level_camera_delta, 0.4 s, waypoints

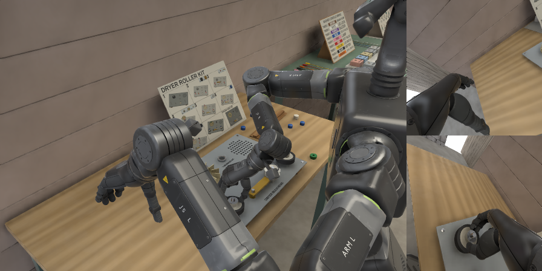R 89 697 760, -2 100 2, -100 -2 1, 30, tips 14 24 124, 24 70 125, 6 69 125, -10 43 56, -22 42 51. L -140 470 497, 0 100 0, 82 0 -57, 96, tips 15 12 123, 21 -106 124, 4 -106 125, -13 -107 122, -28 -104 102. Base. Camera 774, 0 52 85, 100 1 0

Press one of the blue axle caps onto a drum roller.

R500497503500500500509t501495500i500503500m500504500r500498505l501499505 L500500500500500500500 B500500500
